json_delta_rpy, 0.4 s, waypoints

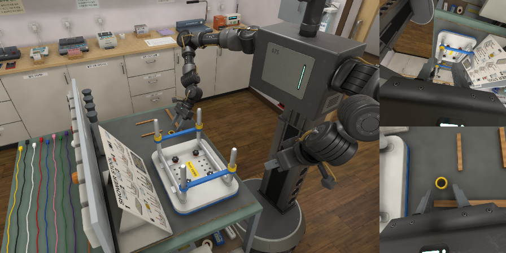R 425 -387 58, 58 1 -82, 2 -100 0, 48. L 459 270 359, -9 -57 -82, 99 -16 0, 45. Base. Camera 937 553 876, -43 -67 -61, -84 54 -1

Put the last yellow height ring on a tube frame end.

{"right": {"position": {"x": 25.4, "y": 3.1, "z": -32.4}}, "left": {"position": {"x": 0.9, "y": 0.6, "z": -0.5}}}
